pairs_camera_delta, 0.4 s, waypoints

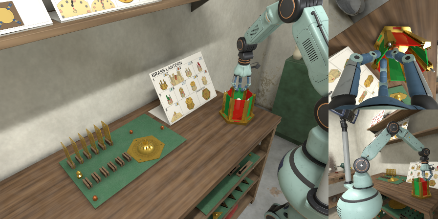R 418 -118 1257, 6 80 59, -23 59 -78, 13, tips 0 -15 146, 12 8 146, -12 7 146. Base. Camera 1587, -5 -82 -57

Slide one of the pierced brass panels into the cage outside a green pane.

position x=-3 y=-25 z=-18 grip=+1 thumb thumb_x=+0 thumb_y=+0 thumb_z=+0 index index_x=+1 index_y=+0 index_z=+0 middle middle_x=-2 middle_y=+0 middle_z=+1 | base forward=+0 left=+0 turn_left=+0.0
